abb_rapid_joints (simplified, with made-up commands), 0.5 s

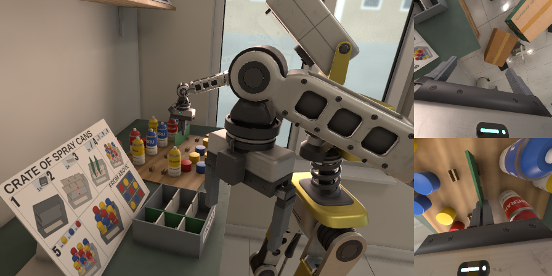R joints 98 77 -116 76 -84 73 -66, 407 -544 72, 0 0 -100, 89 -45 0, 3. L joints 120 74 -96 100 -78 111 -118, 386 394 308, 0 0 -100, -57 82 0, 110. Torso joints 469. Base. Camera 496 709 566, -15 -91 -38, -99 14 6
T_ROB_R: MoveAbsJ [97.7,77.3,-116.2,75.6,-83.6,72.5,-66.0], v10, fine, tool0;
T_ROB_R: g_MoveTo 2.7;
T_ROB_L: MoveAbsJ [120.0,73.8,-96.4,99.9,-77.5,110.5,-117.7], v10, fine, tool0;
T_ROB_L: g_MoveTo 110.0;
Set_torso [468.9];
Set_base [0.0,0.0,0.0];

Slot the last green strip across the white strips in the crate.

T_ROB_R: MoveAbsJ [104.1,83.8,-111.0,95.2,-88.9,82.8,-58.7], v200, fine, tool0;
T_ROB_R: g_MoveTo 0.0;
